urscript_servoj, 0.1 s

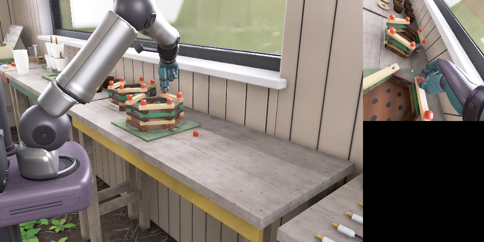R joints 3 41 58 84 -20 37 -23, 491 397 121, 1 4 -100, 31 95 4, 9, tips 16 39 124, 23 64 125, 3 61 125, -10 40 66, -22 39 60. Torso joints 517. Base. Camera 91 -819 422, 34 88 -32, 93 -36 -1
servoj([0.0455, 0.7113, 1.0074, 1.4617, -0.3518, 0.6509, -0.3971])
rq_move(232)
set_thumb([0.016, 0.039, 0.124])
set_index([0.023, 0.064, 0.125])
set_middle([0.003, 0.061, 0.125])
set_ring([-0.010, 0.040, 0.066])
set_little([-0.022, 0.039, 0.060])
set_torso([0.517])
set_base([0.000, 0.000, 0.0000])

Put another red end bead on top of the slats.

servoj([0.0436, 0.7128, 1.0052, 1.4622, -0.3531, 0.6493, -0.3964])
rq_move(255)
set_thumb([0.016, 0.049, 0.121])
set_index([0.022, 0.059, 0.124])
set_middle([0.003, 0.056, 0.123])
set_little([-0.021, 0.039, 0.060])
